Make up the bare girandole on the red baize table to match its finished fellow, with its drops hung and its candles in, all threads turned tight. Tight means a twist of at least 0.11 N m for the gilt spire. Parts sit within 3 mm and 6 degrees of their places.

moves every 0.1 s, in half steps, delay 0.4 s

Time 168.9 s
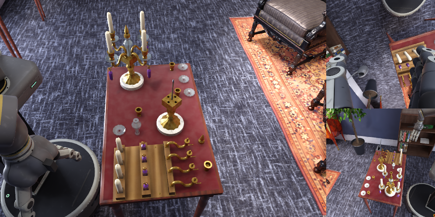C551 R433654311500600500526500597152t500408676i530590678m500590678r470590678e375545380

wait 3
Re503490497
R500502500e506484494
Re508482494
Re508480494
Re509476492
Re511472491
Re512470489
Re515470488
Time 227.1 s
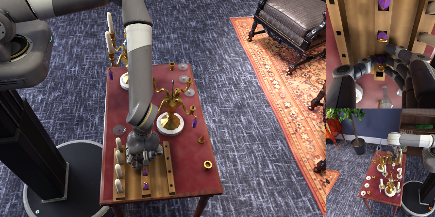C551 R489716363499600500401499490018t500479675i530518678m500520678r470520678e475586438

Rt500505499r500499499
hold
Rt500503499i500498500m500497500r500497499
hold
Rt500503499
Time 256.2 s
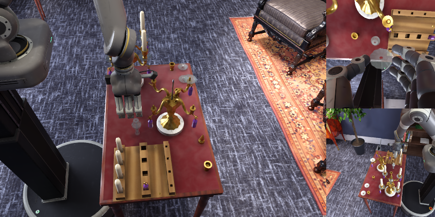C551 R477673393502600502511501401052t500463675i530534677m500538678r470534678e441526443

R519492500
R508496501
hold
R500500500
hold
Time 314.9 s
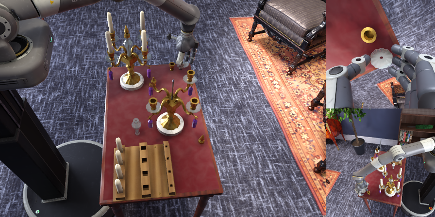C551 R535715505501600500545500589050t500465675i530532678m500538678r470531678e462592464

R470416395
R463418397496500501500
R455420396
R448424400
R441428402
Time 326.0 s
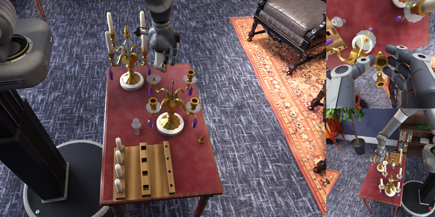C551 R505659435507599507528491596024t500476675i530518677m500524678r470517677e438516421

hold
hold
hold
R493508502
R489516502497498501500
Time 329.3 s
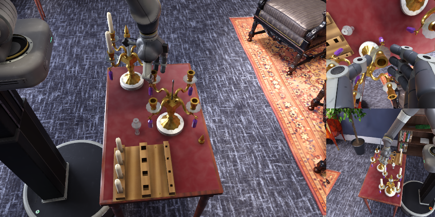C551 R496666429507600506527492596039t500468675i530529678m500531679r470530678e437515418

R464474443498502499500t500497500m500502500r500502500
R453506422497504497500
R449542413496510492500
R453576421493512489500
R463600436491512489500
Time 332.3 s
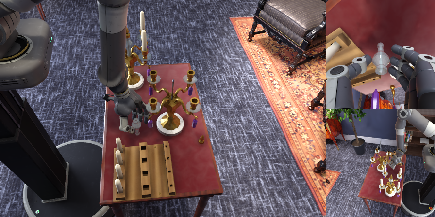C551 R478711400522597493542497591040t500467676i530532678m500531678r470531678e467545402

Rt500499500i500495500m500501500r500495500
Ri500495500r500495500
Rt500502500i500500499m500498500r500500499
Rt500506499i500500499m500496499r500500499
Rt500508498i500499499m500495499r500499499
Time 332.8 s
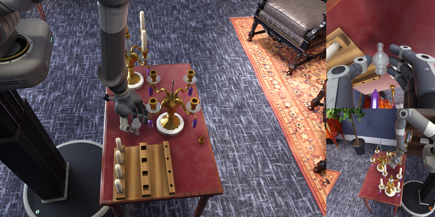C551 R478711400522597493542497591036t500469676i530527678m500528678r470527678e467545402

hold
Rm500494499
hold
hold
Rt500505499
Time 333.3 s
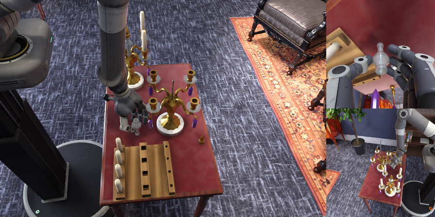C551 R478711400522597493542497591035t500471676i530524677m500529678r470524677e467545402

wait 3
R498486499
R499470502
R503444503
R506418506
R512396515i500499500m500492498
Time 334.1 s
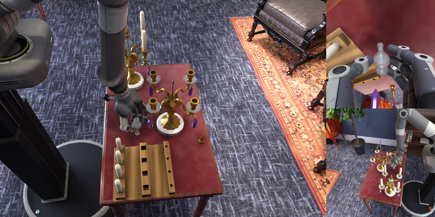C551 R478711400522597493542497591034t500472675i530522677m500529679r470523677e467545402

R520384522
R527380526500498500500
R535382529500494500500
R540384526500482500500
R547382522502470501500
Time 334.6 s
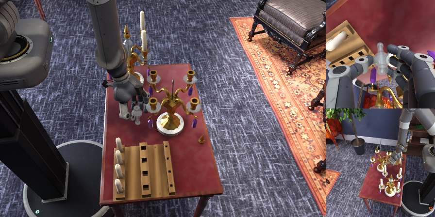C551 R480690402522597493542497591034t500472675i530522677m500530679r470522677e453528407

R554384514502462501500
R561390506500460500500
R571404501500462500500
R577422497502464501500
R575450498502472501500
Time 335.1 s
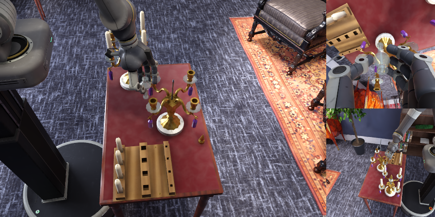C551 R490657409524597498526495596034t500472675i530521677m500530679r470522677e424508415

R563474502502484501500
R544490507501490498500
R529496508501494498500
R513498505
hold
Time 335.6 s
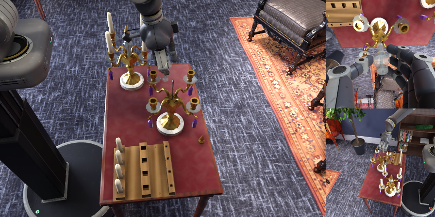C551 R509637410522597507495494600034t500472675i530521677m500529679r470522677e418505409

hold
hold
R501502498501500498500
R501506498503498499500
R501510498
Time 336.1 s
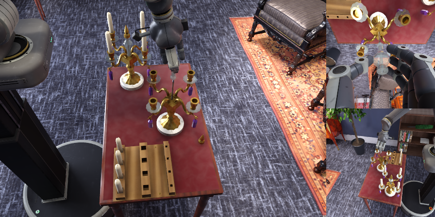C551 R515636411522597508491494599034t500472675i530521677m500529679r470522677e422507409

R501510498
R500510500
R498510499
R498508499
R500502500
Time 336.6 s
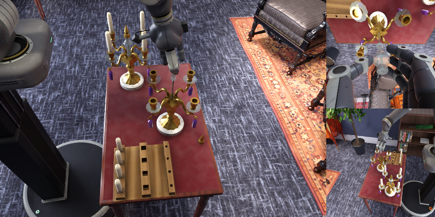C551 R515637411523597509490493599034t500472675i530521677m500529679r470522677e423507408

hold
hold
R500518500
R500540500
R500554500
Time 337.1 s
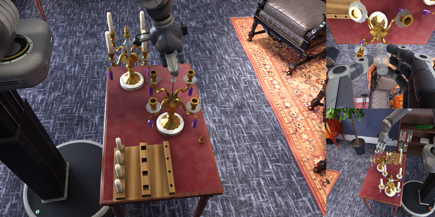C551 R515640411523597509490493599034t500472675i530521677m500529679r470522677e425508408

R500558500
R500558500
R498556499
R498552499
R498544499
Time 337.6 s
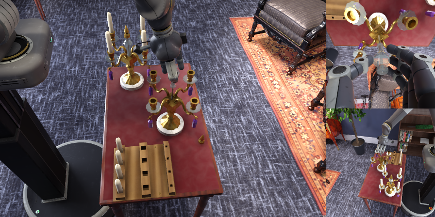C551 R515649411523597509490493599034t500472675i530521677m500529679r470522677e430510408

R500536500
R500526500
R500514500
hold
hold
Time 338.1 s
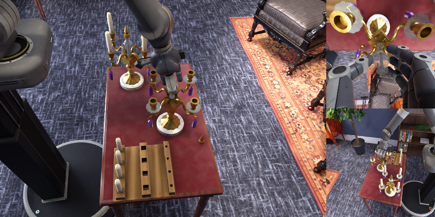C551 R515664411523597509490493599034t500472675i530521677m500529679r470522677e440516406

R498500499t500503499m500493498
Rt500501500m500498499
Rt500499500i500501500m500501500r500501500
Rt500498500i500503500m500502500r500503500
Rt500496500i500504500m500503500r500504500
Rt500495500i500505500m500504500r500505500
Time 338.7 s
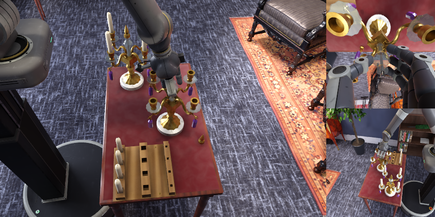C551 R515666411523597509490493599034t500472675i530521677m500529679r470522677e442518405

Rt500493500i500511501m500506500r500509501
Rm500503500r500509501
Ri500508501
Rt500498500
R500498500m500499499r500502500
R500486500e489494513
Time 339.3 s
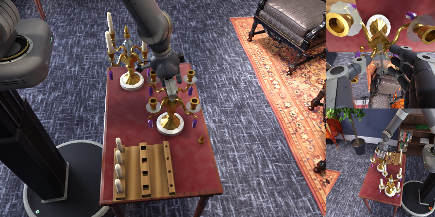C551 R515666411523597509490493599047t500466676i530529678m500536679r470530677e442518405

R500470500e480486516
R499450502e466476512
R502440501500502500500t500504500i500496500m500496500r500496500
R515444499500512500500i500495500
R534456501499524497500t500504500i500495500m500495500r500495500
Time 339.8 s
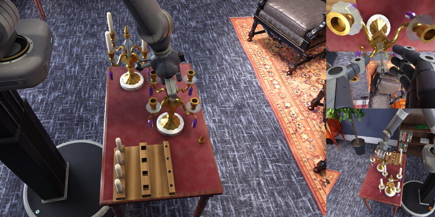C551 R515664411523597509490493599049t500463676i530535678m500535678r470535678e441518406

R564478503497546497500t500504500i500495500m500496500r500496500
R593498506498566495500t500504500m500496500r500496500
R595524507498574495500t500502500i500499500m500499500r500499500
R585540504496576494500t500502500i500499500m500498500r500498500
R573548502494576494500i500498500m500499500r500499500
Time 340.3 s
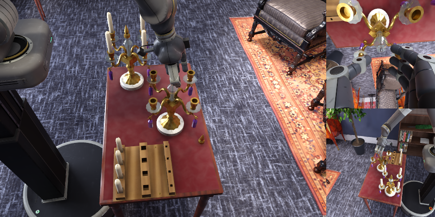C551 R520651411526597505504493600041t500467676i530530678m500531678r470531678e434513411

R562554498492574493500t500500501i500499500m500501500r500501500
R552562497491570495500t500503500i500498500m500499500r500499500
R545568492493570496500t500501500i500499500m500499500e553608556
R537574485492574497500t500504499i500498500m500498500r500497500e559606520
R529578476492576497500t500500501i500501500m500499500r500499500e561606493
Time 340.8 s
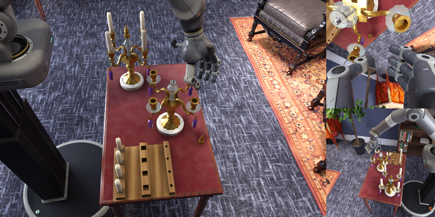C551 R543659412525595484568495573035t500470675i530527678m500528678r470528678e448529435

R520582471492576497500t500499500e563606471
R512584466494576500500t500499500e559608450
R505586460494574500500e555614437
R495586452496570501500
R488582449496560501500
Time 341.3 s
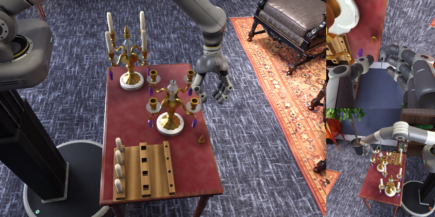C551 R554679408508593464599496511032t500472676i530526678m500527678r470526678e464559447

R486568455497538501500
R484552465500518500500
R488534475
R491522484
R496512494500500500500
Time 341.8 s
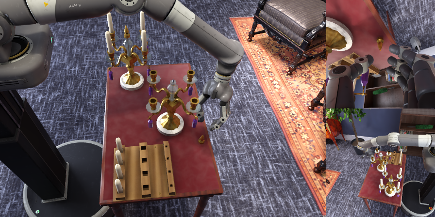C551 R552702396481590462586496449032t500471676i530527678m500527678r470527678e477591432

hold
hold
hold
R500518500500498500500
R499536497
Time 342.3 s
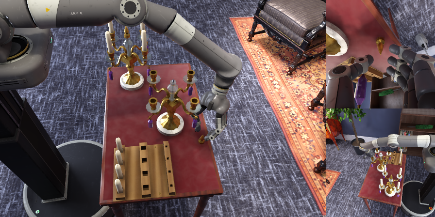C551 R550709391479590463583497445032t500471676i530527678m500527678r470527678e479598427

R499536497500498500500
R500528500t500504500i500496500m500497500r500497500
R499524502i500495500m500496500r500496500
R498526499t500504500r500496500
R501522498i500499500m500499500r500499500
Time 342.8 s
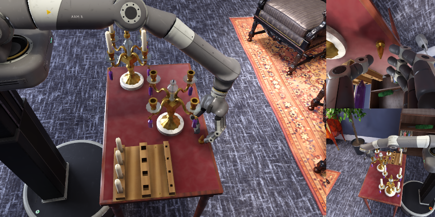C551 R550714390479590463584497446032t500471676i530527678m500527678r470527678e479602426

R500516500i500499500m500498500r500499500
R502506501t500502500i500498500m500499500
Rt500501500i500499500
R500500500t500502500i500498500r500499500
Rt500503500i500496500m500497500r500497500
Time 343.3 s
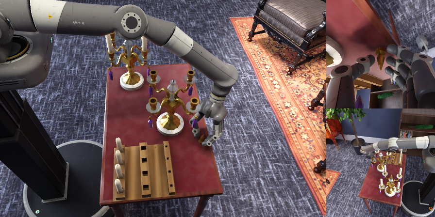C551 R550720390480590463584497446025t500475676i530523678m500523678r470523678e478608424

Rt500504500i500495500m500496500r500496500
Rt500504500i500495500r500496500
Rt500504500i500495500m500496500r500496500
Rt500499500m500496500r500496500
Rt500499500m500501500r500496500
Rt500502499m500499499r500501500
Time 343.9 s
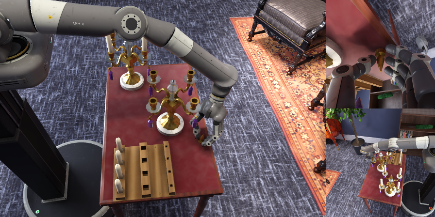C551 R550721390480590463584497446019t500478676i530519678m500520678r470521678e478609424

Rt500506498i500499499m500498499r500500499
Rt500507498i500498499m500497499
hold
Rt500504499m500496499
hold
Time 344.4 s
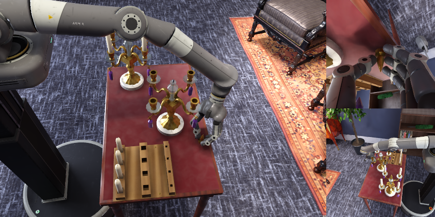C551 R550721390480590463584497446016t500479676i530514678m500519678r470516678e478609424

hold
R500486500
R501468503500498500500
R510442514500492500500
R520420528500478500500
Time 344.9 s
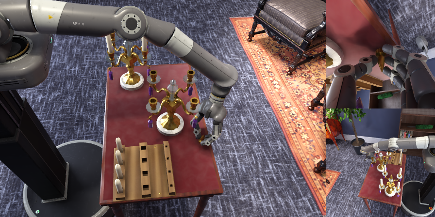C551 R550721391480590463584497446015t500482675i530512677m500520678r470516677e478609424

R531404545500448500500m500495498
R536398557498420499500
R534400560498406499500r500499500
R529404557500400500500
R522408548500398500500
